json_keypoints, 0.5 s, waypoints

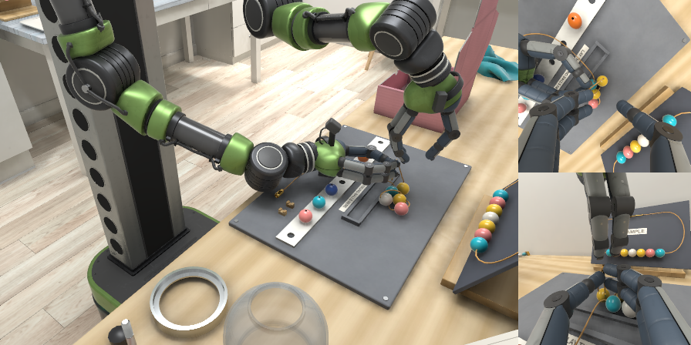R 631 53 66, 94 34 0, 34 -94 0, 0, tips 0 -8 145, 12 7 147, -12 6 147. L 671 67 106, 0 0 -100, 82 57 0, 32, tips 0 25 145, 12 -24 147, -12 -24 147. Base. Camera 824 -615 523, -49 65 -59, 80 60 0
{"right": {"points": [518.6, 12.1, 65.7, 628.0, 62.5, 65.9, 634.8, 43.7, 66.0], "thumb": [0.0, -8.0, 145.2], "index": [11.5, 6.9, 146.6], "middle": [-11.5, 6.0, 146.8]}, "left": {"points": [670.7, 67.1, 225.8, 691.6, 82.0, 105.8, 649.5, 52.4, 105.8], "thumb": [0.0, 25.0, 145.2], "index": [11.5, -23.7, 146.7], "middle": [-11.5, -23.5, 146.7]}, "base": [0.0, 0.0, 0.000]}

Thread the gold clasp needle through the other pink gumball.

{"right": {"points": [518.7, 12.1, 65.6, 628.1, 62.5, 65.8, 634.9, 43.8, 65.9], "thumb": [0.0, -0.3, 141.9], "index": [11.5, 0.6, 144.2], "middle": [-11.5, -1.4, 143.6]}, "left": {"points": [670.9, 67.1, 225.7, 692.9, 82.8, 105.7, 648.4, 51.6, 105.7], "thumb": [0.0, 26.4, 145.2], "index": [11.5, -25.1, 146.7], "middle": [-11.5, -24.9, 146.8]}, "base": [0.0, -0.1, 0.000]}
